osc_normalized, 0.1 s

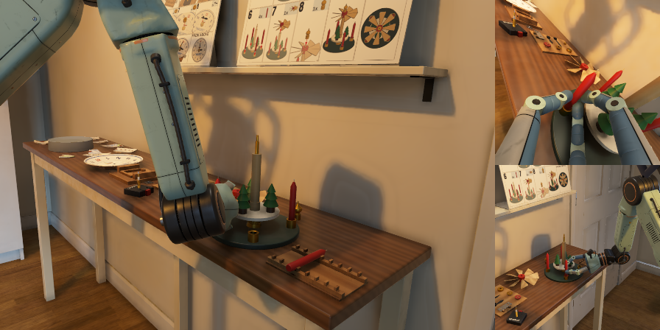R 464 -45 57, 74 62 -27, 64 -77 -1, 12, tips 0 -17 147, 11 7 146, -10 6 146. Base. Camera -22 -582 305, 71 67 -22, 69 -72 4

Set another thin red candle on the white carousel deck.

[0.000, 0.000, 0.000, 0.000, 0.000, 0.000, 0.83, 0.000, -0.025, 0.006, 0.012, 0.013, 0.006, -0.006, 0.006, 0.001, 0.000, 0.000, 0.000]
